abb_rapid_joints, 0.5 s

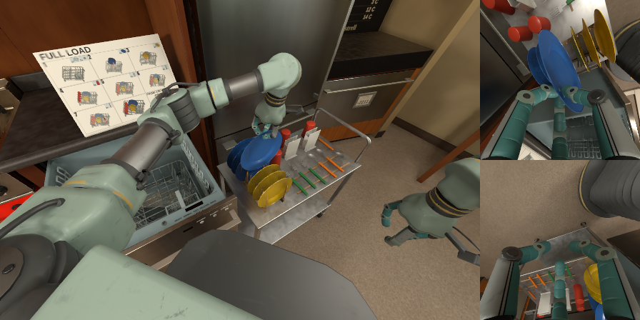R joints 79 61 -82 124 -132 111 116, 402 -291 440, 0 0 -100, 0 100 0, 34, tips 0 -25 146, 22 12 146, -21 12 147. L joints 83 17 -73 77 117 -134 155, 604 121 495, 13 16 -98, -61 -76 -21, 1, tips 0 11 146, 7 -4 144, -5 -3 145. Torso joints 360. Base. Head 20 48. Camera 100 25 918, 63 23 -74, 34 -94 0
T_ROB_R: MoveAbsJ [79.3,61.1,-82.5,123.7,-131.5,110.8,115.9], vmax, fine, tool0;
T_ROB_R: g_MoveTo 33.7;
T_ROB_R: Set_thumb [0.0,-25.2,146.4];
T_ROB_R: Set_index [21.6,12.4,146.4];
T_ROB_R: Set_middle [-21.3,12.1,146.9];
T_ROB_L: MoveAbsJ [83.0,17.3,-73.3,76.7,117.4,-133.9,155.2], vmax, fine, tool0;
T_ROB_L: g_MoveTo 0.7;
T_ROB_L: Set_thumb [0.0,11.2,145.9];
T_ROB_L: Set_index [7.1,-4.0,144.1];
T_ROB_L: Set_middle [-4.5,-3.5,145.4];
Set_torso [360.0];
Set_base [0.0,0.0,0.0];
Set_head [20.0,47.9];

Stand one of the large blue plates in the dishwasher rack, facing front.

T_ROB_R: MoveAbsJ [79.3,61.1,-82.5,123.9,-131.6,110.9,116.1], vmax, fine, tool0;
T_ROB_R: g_MoveTo 34.2;
T_ROB_R: Set_thumb [0.0,-25.1,146.5];
T_ROB_R: Set_index [21.7,12.7,147.0];
T_ROB_R: Set_middle [-21.7,12.2,147.0];
T_ROB_L: MoveAbsJ [88.9,22.9,-78.2,85.0,125.5,-133.2,159.0], vmax, fine, tool0;
T_ROB_L: g_MoveTo 0.0;
T_ROB_L: Set_thumb [0.0,-0.8,139.9];
T_ROB_L: Set_index [-4.1,2.7,136.9];
T_ROB_L: Set_middle [7.7,6.2,136.4];
Set_base [0.1,-0.1,0.0];
